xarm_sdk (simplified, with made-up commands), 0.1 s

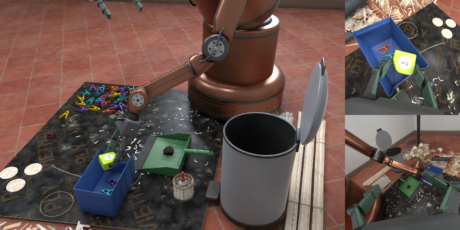R 569 -51 601, -7 84 -54, 100 9 1, 138. L 818 252 144, 54 2 -84, -5 -100 -6, 73. Camera 1107 1324 1055, -39 -73 -56, -87 50 -4
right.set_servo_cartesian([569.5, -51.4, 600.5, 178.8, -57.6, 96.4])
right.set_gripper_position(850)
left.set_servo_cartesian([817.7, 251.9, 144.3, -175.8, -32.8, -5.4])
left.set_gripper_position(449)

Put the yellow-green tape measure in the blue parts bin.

right.set_servo_cartesian([569.4, -51.2, 600.4, 178.8, -57.6, 96.4])
left.set_servo_cartesian([822.5, 251.7, 126.7, -175.9, -32.8, -5.2])
left.set_gripper_position(388)
